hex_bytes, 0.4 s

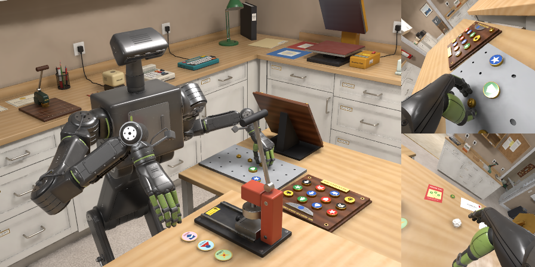R -123 708 1107, 0 100 0, 59 0 -80, 96, tips 15 -12 123, 21 106 124, 4 106 125, -13 107 122, -28 104 102. L 237 995 1919, -1 100 0, -72 0 70, 34, tips 15 -22 124, 24 -71 125, 7 -71 125, -10 -40 66, -21 -40 59. Base. Camera 1822, -2 40 92, 100 4 0

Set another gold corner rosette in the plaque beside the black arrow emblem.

7FB8018018008008000008008008008008008008008008008008008008008008007F7807805800800800BD17FE7CE80080184680380083C7FF800800800800800800800800800
